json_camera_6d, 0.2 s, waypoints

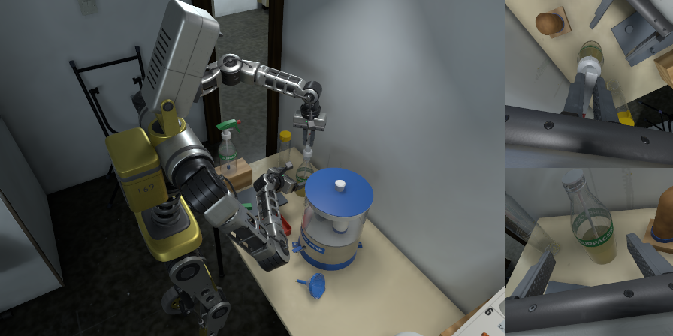R 160 37 1447, 57 -11 82, 73 53 -44, 96. L 209 -96 1365, 5 76 65, -95 -17 27, 13. Base. Camera 1151, -1 -73 -68
{"right": {"position": [0.160, 0.037, 1.447], "rotation": [0.386, -0.843, -0.375, 0.729, 0.528, -0.436], "gripper": 0.096}, "left": {"position": [0.209, -0.096, 1.365], "rotation": [-0.309, 0.629, -0.713, -0.950, -0.166, 0.265], "gripper": 0.013}, "base": [0.000, 0.000, 0.000]}

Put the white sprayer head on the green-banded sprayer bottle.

{"right": {"position": [0.172, 0.051, 1.472], "rotation": [0.271, -0.869, -0.414, 0.729, 0.467, -0.501], "gripper": 0.096}, "left": {"position": [0.213, -0.098, 1.367], "rotation": [-0.113, 0.671, -0.733, -0.993, -0.062, 0.095], "gripper": 0.008}, "base": [0.000, 0.000, 0.000]}
